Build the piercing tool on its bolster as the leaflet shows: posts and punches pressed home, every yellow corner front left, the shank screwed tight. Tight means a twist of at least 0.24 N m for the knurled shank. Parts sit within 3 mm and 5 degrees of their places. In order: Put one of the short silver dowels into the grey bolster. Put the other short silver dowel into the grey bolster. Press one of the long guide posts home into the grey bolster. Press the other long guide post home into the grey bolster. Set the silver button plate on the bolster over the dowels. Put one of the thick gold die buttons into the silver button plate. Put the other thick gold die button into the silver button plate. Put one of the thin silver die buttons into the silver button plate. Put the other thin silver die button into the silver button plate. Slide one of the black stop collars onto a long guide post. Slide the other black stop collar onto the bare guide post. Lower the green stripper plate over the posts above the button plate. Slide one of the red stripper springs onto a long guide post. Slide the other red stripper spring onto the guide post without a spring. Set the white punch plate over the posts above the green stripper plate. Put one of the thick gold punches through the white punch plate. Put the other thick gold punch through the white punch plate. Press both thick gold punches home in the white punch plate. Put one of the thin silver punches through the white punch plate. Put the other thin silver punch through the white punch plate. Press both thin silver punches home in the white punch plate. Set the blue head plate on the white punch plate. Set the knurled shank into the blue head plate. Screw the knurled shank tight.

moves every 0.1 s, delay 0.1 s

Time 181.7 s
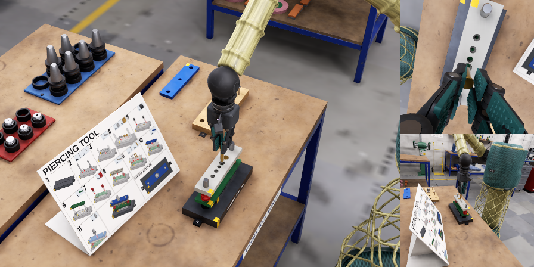C543 R515799557500600500411500546013e574679640

R501502500
R500500500
hold
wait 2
R500500500
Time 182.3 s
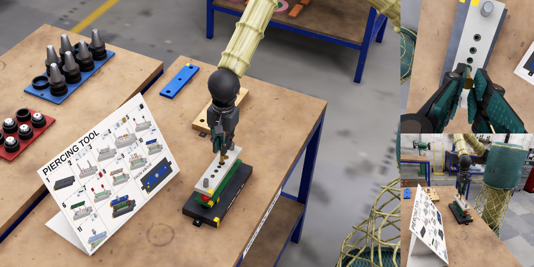C543 R515800557500600500411500546013e574679640

R500502499
R500503499
R500504500
R500504500
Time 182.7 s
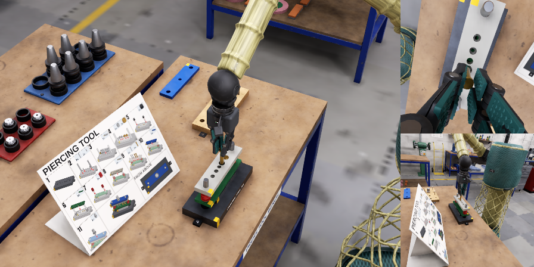C543 R515801557500600500411500546013e574680639

R501505500
R501505500
R500505500e498504501
R500506500e497505501
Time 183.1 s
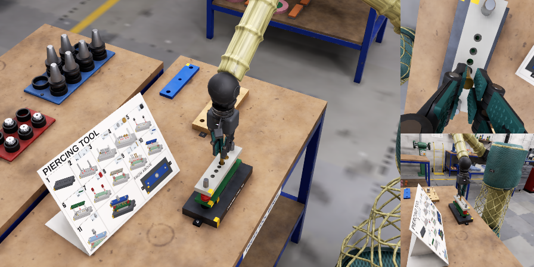C543 R515803557500600500411500546013e573681639

R500506500e498504500
R500506499e498503499
R500505499
R500505499
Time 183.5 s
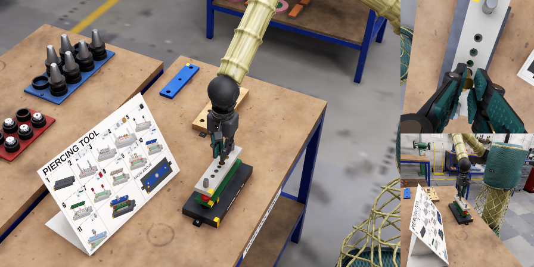C543 R515806556500600500411500546013e572682639

R500505500
R500505500
R500505499
R500506499
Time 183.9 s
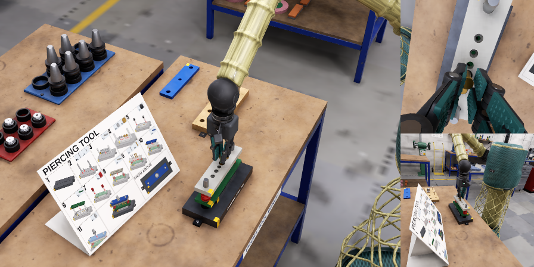C543 R515809556500600500411500546013e571684638

R500506500
R500505500
R500505500
R500506499
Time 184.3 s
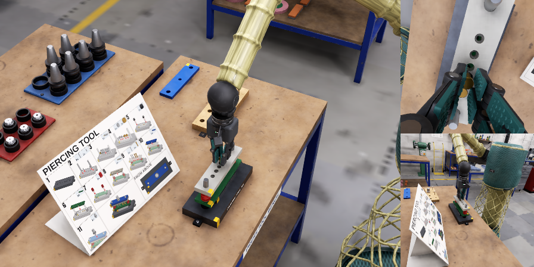C543 R515811556500600500411500546013e571685638

R500506499
R500505499
R500505500
R500505500
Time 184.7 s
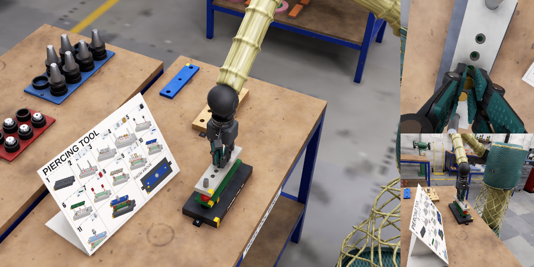C543 R515813556500600500411500546013e570686637

R500504500
hold
hold
R500501500500500500513
